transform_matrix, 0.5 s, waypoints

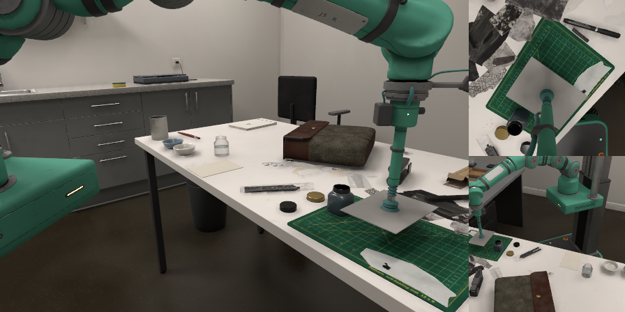R 767 209 53, -1 0 -100, 4 -100 0, 0. Camera 598 -353 326, -20 94 -29, 98 20 -3
matrix: 0.999 0.037 -0.012 0.767 0.037 -0.999 -0.001 0.209 -0.012 0.001 -1.000 0.053; gripper: 0.000

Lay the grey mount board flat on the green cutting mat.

matrix: 0.999 0.037 0.001 0.768 0.037 -0.999 0.003 0.207 0.002 -0.003 -1.000 0.042
